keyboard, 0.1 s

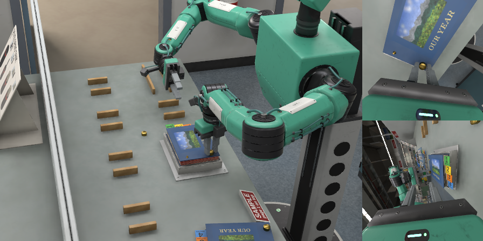R 20 1018 1664, 28 19 -94, -6 98 18, 36. L 129 1097 1436, 0 100 -1, 85 0 53, 20. Base. Camera 1170, 2 57 82, 100 -3 0

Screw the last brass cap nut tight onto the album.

R> a6 f4 s3 i3 q2 j5 x1 L> r2 s1 z10
